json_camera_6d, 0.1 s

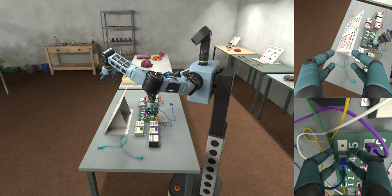R 48 146 1626, 4 85 52, -100 0 7, 40, tips 19 -28 131, 19 28 131, -19 15 127, -19 -16 127. L -246 -121 1172, -14 52 84, 96 -14 25, 40, tips 19 28 131, 19 -28 131, -19 -28 131, -19 28 131. Base. Camera 888, -2 -90 -43
{"right": {"position": [0.048, 0.146, 1.626], "rotation": [-0.061, 0.520, -0.852, -0.997, -0.001, 0.071], "gripper": 0.040, "thumb": [0.019, -0.028, 0.131], "index": [0.019, 0.028, 0.131], "middle": [-0.019, 0.015, 0.127], "ring": [-0.019, -0.016, 0.127]}, "left": {"position": [-0.246, -0.121, 1.172], "rotation": [-0.251, -0.840, 0.481, 0.958, -0.143, 0.250], "gripper": 0.040, "thumb": [0.019, 0.028, 0.131], "index": [0.019, -0.028, 0.131], "middle": [-0.019, -0.028, 0.131], "ring": [-0.019, 0.028, 0.131]}, "base": [0.000, 0.000, 0.000]}

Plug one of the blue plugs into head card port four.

{"right": {"position": [0.048, 0.146, 1.623], "rotation": [-0.060, 0.517, -0.854, -0.998, -0.002, 0.069], "gripper": 0.040, "thumb": [0.019, -0.028, 0.131], "index": [0.019, 0.028, 0.131], "middle": [-0.019, 0.012, 0.126], "ring": [-0.019, -0.012, 0.126]}, "left": {"position": [-0.246, -0.120, 1.172], "rotation": [-0.251, -0.840, 0.482, 0.958, -0.142, 0.250], "gripper": 0.039, "thumb": [0.019, 0.028, 0.131], "index": [0.019, -0.028, 0.131], "middle": [-0.019, -0.027, 0.131], "ring": [-0.019, 0.028, 0.131]}, "base": [0.000, 0.000, 0.000]}
